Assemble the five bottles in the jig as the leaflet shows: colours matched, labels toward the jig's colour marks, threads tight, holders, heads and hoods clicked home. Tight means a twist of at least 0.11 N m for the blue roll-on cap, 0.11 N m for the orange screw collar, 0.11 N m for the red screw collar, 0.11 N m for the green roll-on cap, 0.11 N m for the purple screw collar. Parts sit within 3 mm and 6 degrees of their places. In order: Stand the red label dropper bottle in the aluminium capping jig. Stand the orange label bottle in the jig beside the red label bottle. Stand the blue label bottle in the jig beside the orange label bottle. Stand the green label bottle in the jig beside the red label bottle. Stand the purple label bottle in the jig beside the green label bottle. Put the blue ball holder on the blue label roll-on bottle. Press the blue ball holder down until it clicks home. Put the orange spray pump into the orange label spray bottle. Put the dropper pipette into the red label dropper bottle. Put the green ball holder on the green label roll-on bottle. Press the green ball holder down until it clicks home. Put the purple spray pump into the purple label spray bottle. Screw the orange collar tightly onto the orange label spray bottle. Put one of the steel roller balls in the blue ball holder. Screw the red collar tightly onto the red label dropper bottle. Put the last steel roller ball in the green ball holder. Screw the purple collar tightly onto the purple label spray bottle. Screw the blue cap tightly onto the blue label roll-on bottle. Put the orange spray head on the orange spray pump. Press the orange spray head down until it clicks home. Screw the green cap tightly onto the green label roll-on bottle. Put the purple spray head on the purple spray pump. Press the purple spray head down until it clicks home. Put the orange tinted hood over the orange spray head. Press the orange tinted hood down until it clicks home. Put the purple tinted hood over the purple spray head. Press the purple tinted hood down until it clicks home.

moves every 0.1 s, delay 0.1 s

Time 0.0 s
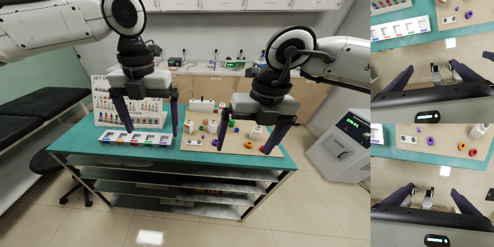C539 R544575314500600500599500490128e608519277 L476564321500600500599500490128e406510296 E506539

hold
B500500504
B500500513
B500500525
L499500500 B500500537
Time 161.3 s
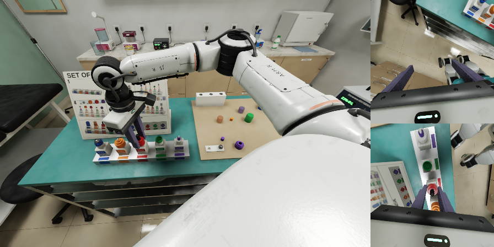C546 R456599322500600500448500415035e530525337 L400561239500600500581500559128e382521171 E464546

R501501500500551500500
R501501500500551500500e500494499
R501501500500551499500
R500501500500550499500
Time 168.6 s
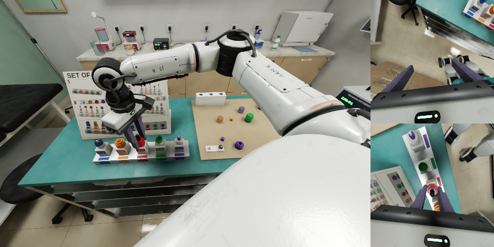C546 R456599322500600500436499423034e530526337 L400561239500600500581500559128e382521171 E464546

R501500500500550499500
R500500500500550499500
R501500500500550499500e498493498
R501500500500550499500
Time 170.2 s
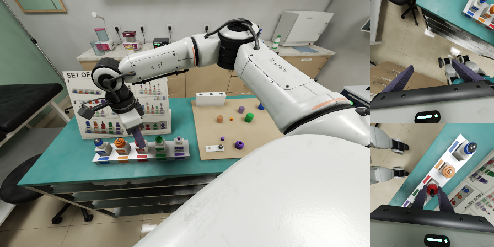C546 R457599322500600500442500581040e529521336 L400561239500600500581500559128e382521171 E464546

R500500500500501500500
hold
hold
hold
R500493500
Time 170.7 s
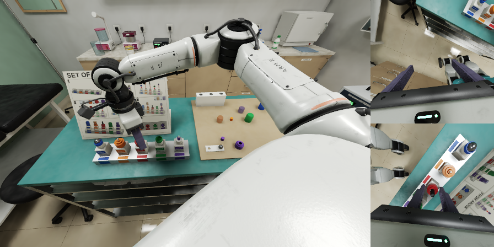C546 R457599322500600500443500582048e529521336 L400561239500600500581500559128e382521171 E464546

R502484501500500500487
R512475503
R524472506
R536479509
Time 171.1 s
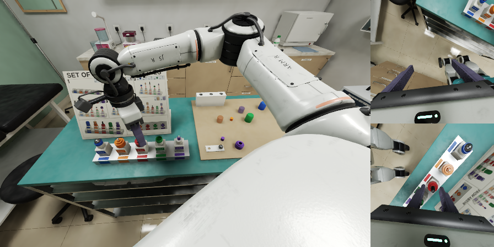C546 R460591323500600500443500582048e536516337 L400561239500600500581500559128e382521171 E464546

R545488511500500500500e546493505
R549493511e551497503
R550495510e550501500
R550499509e550505497
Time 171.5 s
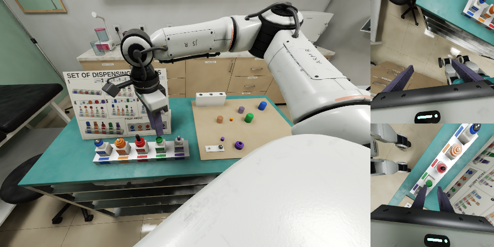C546 R483586328499600500443499582035e558516338 L400561239500600500581500559128e382521171 E464546

R550502509e549508494
R550509507e548512491
R548514505
R547518503
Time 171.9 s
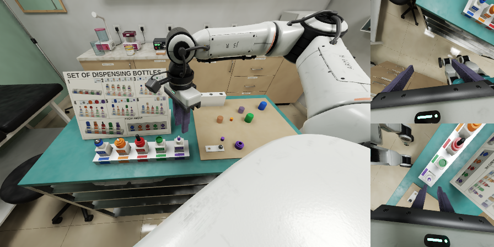C546 R504589332499600500443499582035e580521334 L400561239500600500581500559128e382521171 E464546

R547520500
R546521498
R545522496
R543522493
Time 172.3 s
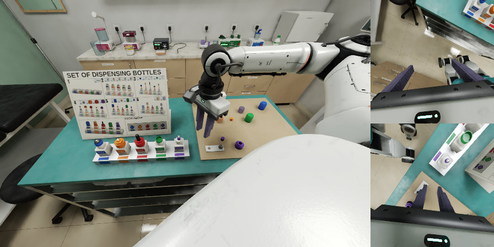C546 R525599331499600500443499582035e600530324 L400561239500600500581500559128e382521171 E464546

R540520491
R530515492
R518509495
R508505498
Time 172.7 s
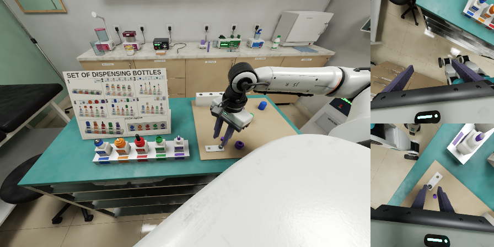C546 R538605328499600500443499582035e612537313 L399561239500600500581500559128e382521171 E464546

hold
hold
hold
hold
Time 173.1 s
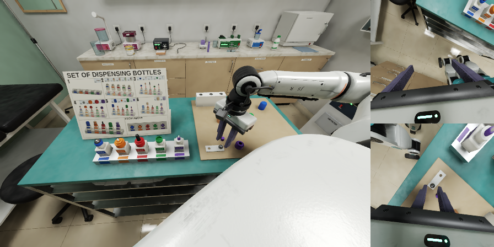C546 R539606328500600500443500582035e613537312 L400561239500600500581500559128e382521171 E464546

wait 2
R500504501
R500510502
R500516501
R501520500
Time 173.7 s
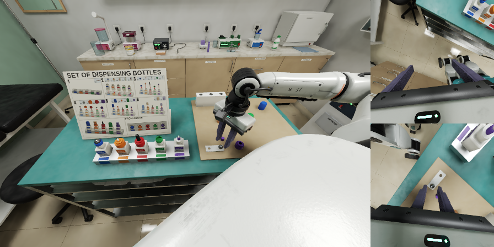C546 R539610328500600500443500582035e612537313 L400561239500600500581500559128e382521171 E464546

R500517500
R500512500
R500505500500500500500
R500501500
